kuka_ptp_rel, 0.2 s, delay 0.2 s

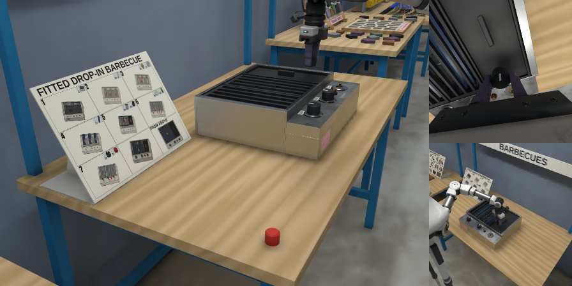R joints -36 105 98 107 78 78 -60, 705 -139 185, 1 0 -100, -15 -99 0, 36. Torso joints 670. Base. Camera 257 1268 543, 47 -78 -42, -86 -51 -2

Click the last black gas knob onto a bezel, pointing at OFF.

PTP_REL {A1 -0.99, A2 0.69, A3 0.92, A4 6.32, A5 1.43, A6 -2.26, A7 -11.97}
GRIP(0.0)
